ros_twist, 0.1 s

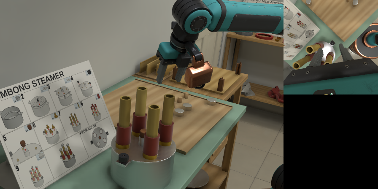R 446 434 1107, 29 -20 -94, -57 -82 0, 54. Camera -23 1442 1514, 45 -81 -39, -86 -51 7

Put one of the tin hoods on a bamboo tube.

twist: {linear: {x: 0.070, y: -0.245, z: -0.114}, angular: {x: 0.15, y: 0.26, z: -0.03}}
gripper: {position: 0.054}
